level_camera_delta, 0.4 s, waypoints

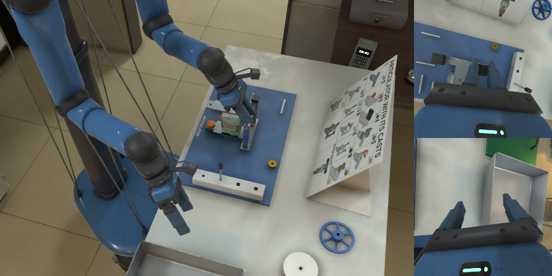R -79 995 529, 41 82 -39, -3 -42 -91, 86. L 104 988 864, 49 86 -14, -25 -1 -97, 23. Base. Camera 1157, -2 78 62, 100 2 0

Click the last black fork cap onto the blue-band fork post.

R500500501 L502508493501506500489 B500500500
